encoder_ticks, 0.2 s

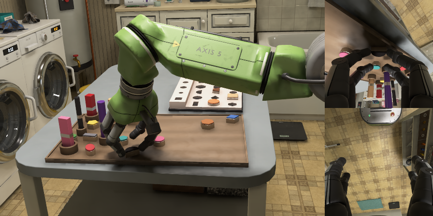R joints -29 -37 88 60 122 146 60, 387 -28 127, 0 0 -100, 0 100 0, 126, tips 18 -74 147, 18 74 147, -18 74 147, -18 -74 147. L joints 91 -39 60 81 48 -100 -102, 147 571 34, 29 32 -90, -74 67 0, 29, tips 18 22 147, 18 -24 147, -18 -19 147, -18 19 147. Torso joints 784. Base. Camera -523 235 401, 87 33 -37, 34 -94 -5
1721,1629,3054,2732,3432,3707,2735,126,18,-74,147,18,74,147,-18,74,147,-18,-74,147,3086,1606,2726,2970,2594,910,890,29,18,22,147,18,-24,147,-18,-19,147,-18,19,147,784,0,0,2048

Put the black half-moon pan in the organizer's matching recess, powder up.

1721,1629,3054,2732,3432,3707,2735,126,18,-74,147,18,74,147,-18,74,147,-18,-74,147,3086,1606,2726,2970,2594,910,890,13,18,16,145,18,-15,145,-18,-14,144,-18,13,145,784,0,0,2048
